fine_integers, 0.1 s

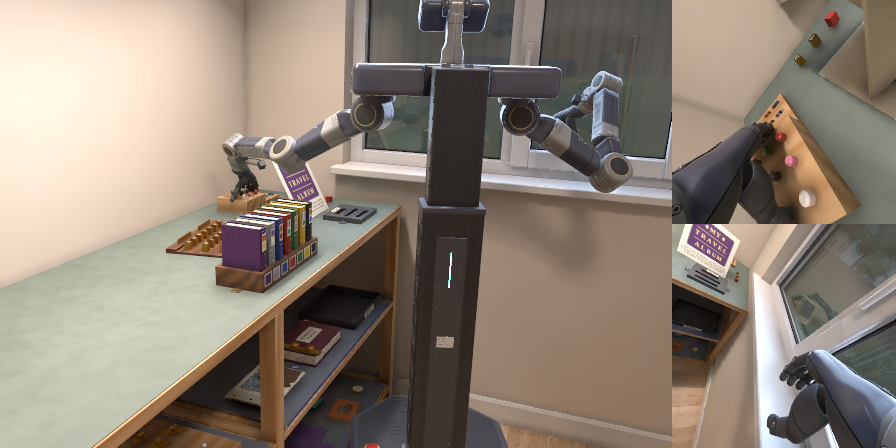R 324 -415 290, 14 0 -99, 78 62 11, 50, tips 15 14 124, 21 79 125, 4 79 125, -13 80 122, -27 82 109. L 498 658 37, 3 24 -97, -93 36 6, 96, tips 14 31 111, 21 -123 113, 4 -121 116, -12 -121 112, -28 -111 98. Base. Camera -1736 271 590, 96 2 -28, 3 -100 2
32350,-41457,29040,13199,27117,902,4973,1452,1444,12397,2087,7889,12530,425,7944,12503,-1273,8036,12155,-2722,8201,10916,49849,65807,3655,-16730,24567,2718,9600,1368,3117,11145,2096,-12297,11304,427,-12148,11565,-1170,-12140,11165,-2753,-11064,9784,0,0,0

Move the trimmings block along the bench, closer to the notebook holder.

32343,-41420,29053,13196,27114,887,4992,1465,1412,12400,2081,7964,12496,428,7935,12475,-1276,8017,12152,-2729,8237,10877,49780,65855,3556,-16714,24562,2695,9600,1376,3246,11011,2096,-12492,11101,427,-12395,11358,-1170,-12390,10965,-2752,-11202,9692,-3,0,4
